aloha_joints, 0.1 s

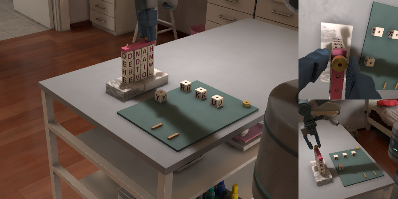R joints 0 66 48 0 77 -88, 722 -10 183, -19 1 -98, -98 4 19, 33. Torso joints 220. Base. Camera -387 827 679, 70 -53 -47, -59 -81 2
[0.002, 1.148, 0.838, 0.002, 1.348, -1.528, 0.37, 0.220, 0.000, 0.000, 0.000]

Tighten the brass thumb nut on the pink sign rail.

[-0.020, 1.134, 0.868, -0.094, 1.317, -1.971, 0.37, 0.220, 0.000, 0.000, 0.000]
